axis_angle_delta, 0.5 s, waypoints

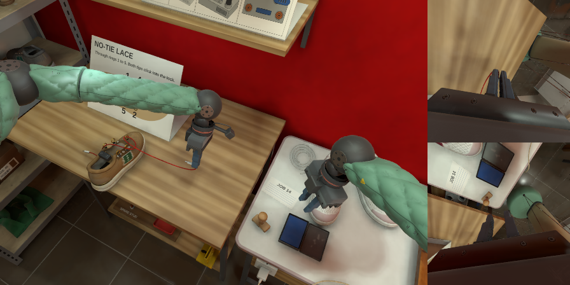R 570 -432 195, -11 24 -96, -90 -44 0, 24. L 667 -93 126, -36 10 -93, -92 9 37, 6. Base. Camera 152 -287 928, 60 16 -79, 24 -97 -1

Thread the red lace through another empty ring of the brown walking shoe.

right position: 0.0 0.0 0.0
left position: 0.3 1.4 0.1; rotation: 0.26 -0.65 0.71 0.3; gripper: 0.6
base: 0.0 0.0 0.0
